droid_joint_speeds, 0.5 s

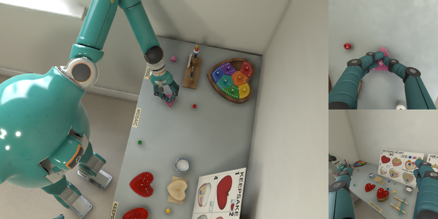R joints 15 60 28 135 112 -51 76, 365 -201 378, 50 86 -7, 86 -51 -1, 126, tips 0 -75 146, 12 74 147, -12 74 147. L joints 78 131 -120 135 -103 18 -124, 239 452 29, 44 -15 -89, -75 -61 -27, 2, tips 0 7 145, 12 -7 147, -12 -18 147. Torso joints 483. Base. Camera 601 -98 1592, -21 30 -93, 79 61 2

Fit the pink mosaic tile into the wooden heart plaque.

[0.00, 0.00, 0.00, 0.00, 0.00, 0.00, 0.00, 0.00, 0.000, 0.000, 0.000, 0.000, 0.000, 0.000, 0.000, 0.000, 0.000, -0.04, 0.07, 0.12, 0.03, 0.19, 0.06, -0.16, 1.00, 0.000, -0.013, -0.005, 0.000, -0.004, -0.003, 0.000, 0.008, -0.002, 0.000, 0.000, 0.000, 0.000]
